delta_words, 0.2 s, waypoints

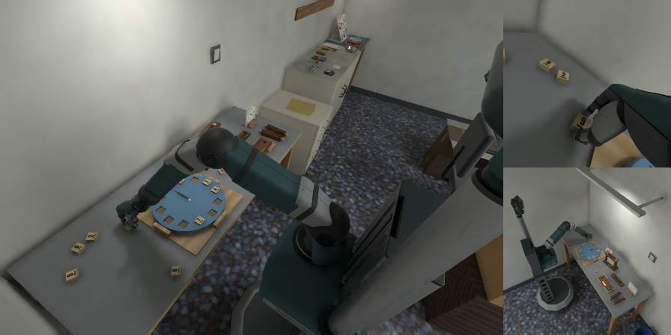R -398 827 523, -7 99 -13, -89 0 46, 16, tips 15 24 125, 15 67 126, 6 44 74. Base. Camera 847, 6 68 73, 100 -9 0

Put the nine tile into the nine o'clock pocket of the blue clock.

R right 0 close 16t500509498i501491497m500500497 B500500500
